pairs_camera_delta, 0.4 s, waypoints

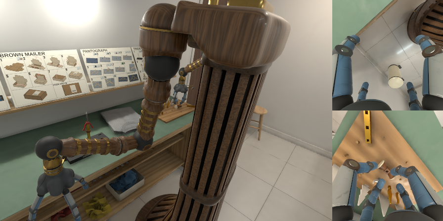R 122 -86 1776, -10 89 43, -69 25 -68, 84, tips 0 -52 179, 24 0 179, 0 52 179, -25 0 179. L -429 380 769, -10 89 44, 56 -32 77, 195, tips 0 110 179, 110 0 179, 0 -110 179, -110 0 179. Base. Camera 791, 10 -89 -45

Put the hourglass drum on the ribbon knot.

R: position x=+1 y=+7 z=+7 rotation rx=+0.5 ry=+0.2 rz=+0.0 grip=-1 thumb thumb_x=+0 thumb_y=+0 thumb_z=+0 index index_x=-1 index_y=-1 index_z=+0 middle middle_x=+0 middle_y=+0 middle_z=+0 ring ring_x=+1 ring_y=-1 ring_z=+0 | L: position x=+0 y=+1 z=-1 rotation rx=+0.1 ry=+0.0 rz=+0.0 | base forward=+0 left=+0 turn_left=+0.0
